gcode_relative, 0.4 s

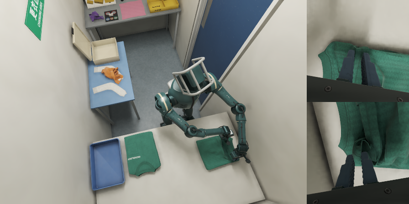R 495 223 73, 26 30 -92, -14 -93 -35, 14. L 679 181 67, 36 -8 -93, -22 -98 0, 14. Base. Camera 457 -450 1505, -37 14 -92, 43 90 -3

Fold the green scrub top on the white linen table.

T1 G91 G1 X0.8 Y0.1 Z-5.7
T2 G91 G1 X0.0 Y0.0 Z-5.5
